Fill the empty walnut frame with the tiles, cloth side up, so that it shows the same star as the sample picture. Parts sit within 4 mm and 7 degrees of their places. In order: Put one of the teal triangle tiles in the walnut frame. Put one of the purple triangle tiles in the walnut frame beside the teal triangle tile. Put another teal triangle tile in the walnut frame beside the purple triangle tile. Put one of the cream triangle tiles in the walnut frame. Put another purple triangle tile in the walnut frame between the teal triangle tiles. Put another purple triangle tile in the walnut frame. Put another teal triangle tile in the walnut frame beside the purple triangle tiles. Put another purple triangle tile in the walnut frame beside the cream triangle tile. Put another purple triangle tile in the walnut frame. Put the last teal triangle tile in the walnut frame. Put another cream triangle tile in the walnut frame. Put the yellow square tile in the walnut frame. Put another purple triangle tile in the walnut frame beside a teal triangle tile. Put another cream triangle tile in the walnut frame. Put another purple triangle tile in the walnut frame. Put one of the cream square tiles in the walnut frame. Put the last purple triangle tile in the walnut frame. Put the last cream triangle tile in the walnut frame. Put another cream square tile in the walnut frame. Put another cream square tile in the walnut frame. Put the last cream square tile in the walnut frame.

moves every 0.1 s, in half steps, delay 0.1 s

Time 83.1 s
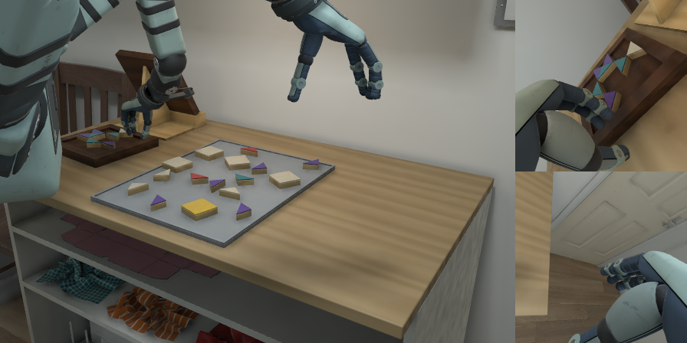C523 R522547414500600500596500529081t513490603i518589604m503590605r489590602e459502354 L426612564487599510580516442029t512481605i520440606m505440606r492466555e443506517

L580504429492498491500
L580504429494496492500
L581506427494496492500
L580508429494498492500
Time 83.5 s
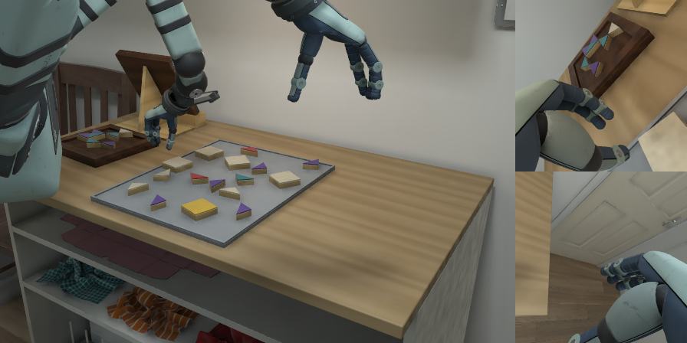C523 R522547413500600500596500529081t513490603i518589604m503590605r489590602e459502354 L444613549493600505582509443029t512481605i520440606m505440606r492466555e445505509

L580510429495498495500
L581510427495498495500
L576512432495498495500
L569514439497496495500
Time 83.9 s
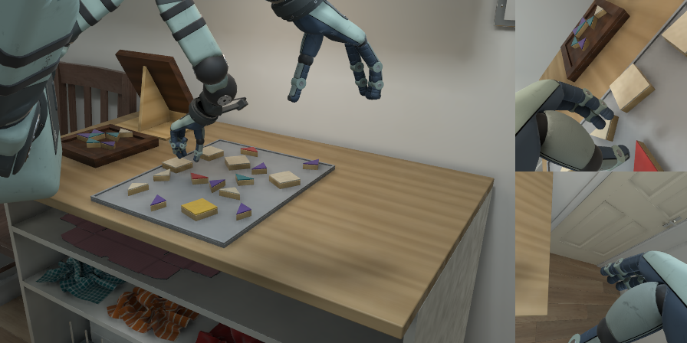C523 R522547413500600500596500529081t513490603i518589604m503590605r489590602e459502354 L462615533498600502583503444029t512481605i520440606m505440606r492466555e449509502

L555518453
L537518467499498498500
L518512482
L504502495499500498500
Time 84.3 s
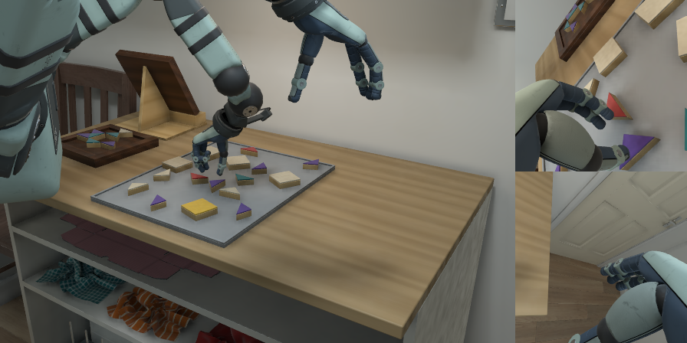C523 R522547413500600500596500529081t513490603i518589604m503590605r489590602e459502354 L474618522499600501584501446029t512481605i520440606m505440606r492466555e453515497

L498498501
hold
hold
hold
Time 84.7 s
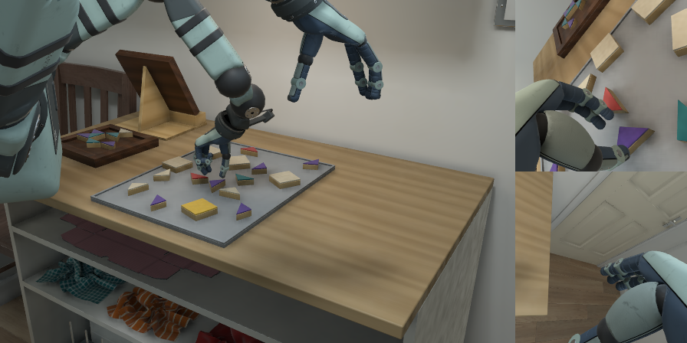C523 R522547413500600500596500529081t513490603i518589604m503590605r489590602e459502354 L475619521500600500584500446029t512481605i520440606m505440606r492466555e454516497

L497500503
hold
L497500503
hold
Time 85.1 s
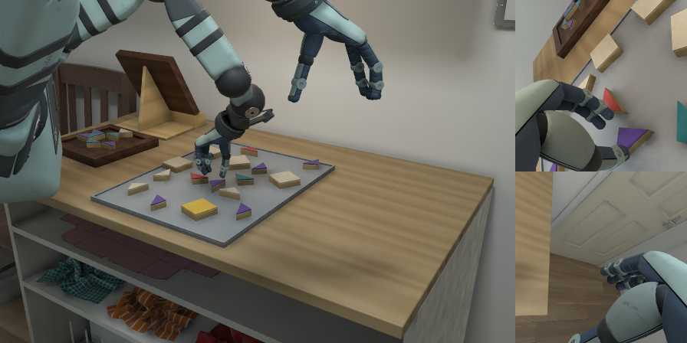C523 R522547413500600500596500529081t513490603i518589604m503590605r489590602e459502354 L475619521500600500584500446029t512481605i520440606m505440606r492466555e454516497

hold
hold
L498510501
L498520501
L498524501
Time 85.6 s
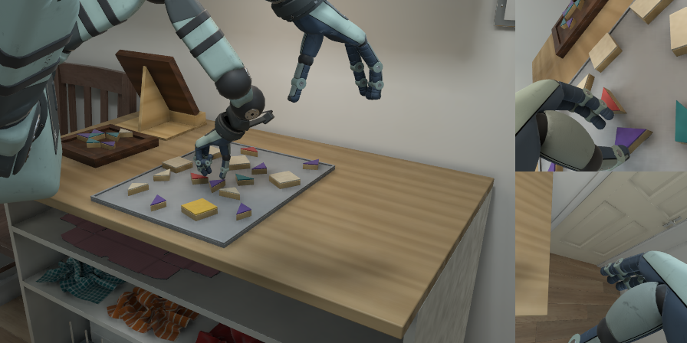C523 R522547413500600500596500529081t513490603i518589604m503590605r489590602e459502354 L475620521500600500584500446029t512481605i520440606m505440606r492466555e454516497

L498522501t500499500i500501500m500501500
L498516501
L496510501
hold
